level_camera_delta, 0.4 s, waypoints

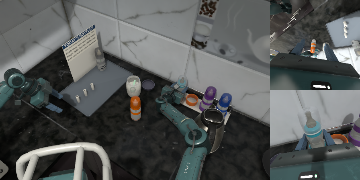R 232 912 782, 59 26 77, 80 0 -61, 52. L -343 745 557, 50 86 10, -18 0 98, 66. Base. Camera 998, -2 77 64, 100 2 0

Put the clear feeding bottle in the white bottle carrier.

R500514500500500500492 L500500500 B500500500
